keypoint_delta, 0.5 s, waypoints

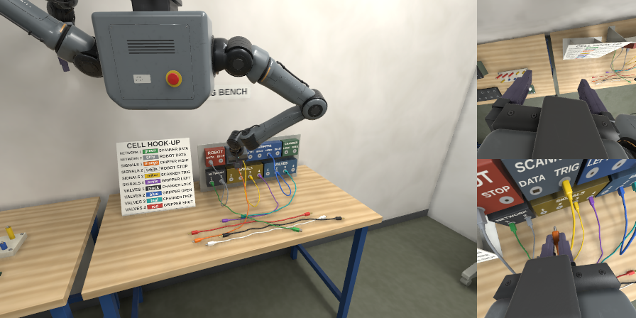R -5 509 1162, 3 84 54, 98 -13 15, 13. L -681 30 1106, 2 99 10, 100 -2 0, 94. Base. Camera 714, 0 38 93, 100 0 0

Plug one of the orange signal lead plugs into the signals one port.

R475603542518496504492495505 L500500501499500498499499497 B500500500
